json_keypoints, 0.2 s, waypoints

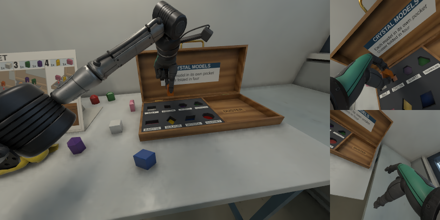R 520 -418 189, 1 0 -100, 100 1 1, 96, tips 15 -12 123, 23 106 124, 6 106 125, -10 40 66, -21 39 60. L 717 37 116, 0 1 -100, -98 -20 0, 19, tips 16 -29 124, 24 -62 126, 7 -62 125, -10 -43 56, -22 -42 51. Base. Head 6 5. Camera 294 10 266, 85 10 -51, 9 -99 -5
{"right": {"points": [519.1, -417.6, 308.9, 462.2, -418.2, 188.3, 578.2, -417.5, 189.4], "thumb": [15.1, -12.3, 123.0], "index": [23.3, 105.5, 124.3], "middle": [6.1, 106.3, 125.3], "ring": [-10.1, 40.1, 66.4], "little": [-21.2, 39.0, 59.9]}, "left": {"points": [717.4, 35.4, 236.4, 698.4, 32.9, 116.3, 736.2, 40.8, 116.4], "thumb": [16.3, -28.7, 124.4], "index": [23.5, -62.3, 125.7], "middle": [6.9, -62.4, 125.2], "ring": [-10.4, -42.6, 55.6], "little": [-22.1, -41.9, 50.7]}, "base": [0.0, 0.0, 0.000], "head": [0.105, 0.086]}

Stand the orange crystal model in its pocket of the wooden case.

{"right": {"points": [518.5, -417.5, 308.5, 461.7, -418.1, 187.9, 577.7, -417.3, 189.0], "thumb": [14.9, -12.0, 123.1], "index": [22.6, 105.6, 124.3], "middle": [5.4, 106.3, 125.3], "ring": [-10.2, 39.4, 66.8], "little": [-20.9, 39.1, 59.9]}, "left": {"points": [717.4, 40.5, 227.4, 705.6, 39.5, 107.4, 729.1, 44.4, 107.5], "thumb": [18.0, -49.6, 117.4], "index": [21.8, -50.8, 121.2], "middle": [6.3, -53.9, 121.8], "ring": [-9.6, -42.0, 55.8], "little": [-21.7, -41.9, 50.6]}, "base": [0.4, -0.6, 0.000]}
